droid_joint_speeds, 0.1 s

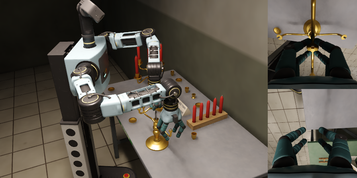R joints 97 72 -92 97 93 -94 0, 472 -385 1072, 0 1 -100, 91 42 0, 32, tips 19 -24 131, 19 24 131, -19 25 131, -19 -24 131. L joints 99 -1 -101 88 99 -79 -148, 391 -93 1017, 0 0 -100, 58 -81 0, 5, tips 20 11 129, 19 -10 130, -19 -9 129, -19 11 130. Torso joints 769. Base. Camera 480 -1313 1828, -14 86 -50, 99 12 -7

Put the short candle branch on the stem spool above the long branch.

[0.00, 0.00, 0.00, 0.00, 0.00, 0.00, 0.00, 0.71, 0.000, 0.000, 0.000, 0.000, 0.000, 0.000, 0.000, 0.000, 0.000, 0.000, 0.000, 0.000, -0.08, 0.08, -0.03, 0.06, -0.04, 0.09, -0.12, 1.00, 0.000, 0.000, 0.000, 0.000, 0.000, 0.000, 0.000, 0.000, 0.000, 0.000, 0.000, 0.000, 0.000, 0.000, 0.000, 0.00]
